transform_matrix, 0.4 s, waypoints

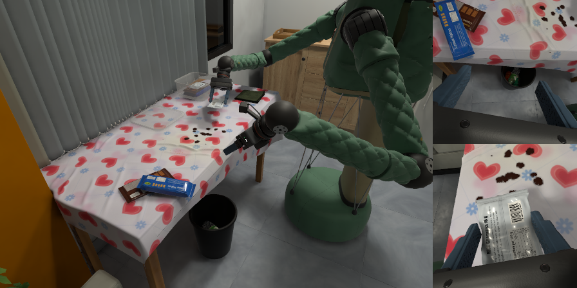R 679 217 862, 3 70 -72, 100 -4 0, 69. L 469 733 952, 63 -31 -71, -44 -90 0, 89. Base. Camera 324 1451 1430, 24 -80 -54, -96 -27 -3
right matrix: 0.033 0.999 0.029 0.679 0.716 -0.044 0.697 0.217 0.697 -0.002 -0.717 0.862; gripper: 0.069
left matrix: 0.633 -0.444 0.634 0.469 -0.317 -0.896 -0.311 0.733 0.706 -0.004 -0.708 0.952; gripper: 0.089
base: 0.000 0.000 0.000

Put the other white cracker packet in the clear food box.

right matrix: 0.075 0.995 0.066 0.736 0.714 -0.100 0.693 0.137 0.697 -0.005 -0.717 0.879; gripper: 0.068
left matrix: 0.634 -0.444 0.633 0.469 -0.317 -0.896 -0.311 0.733 0.706 -0.003 -0.708 0.951
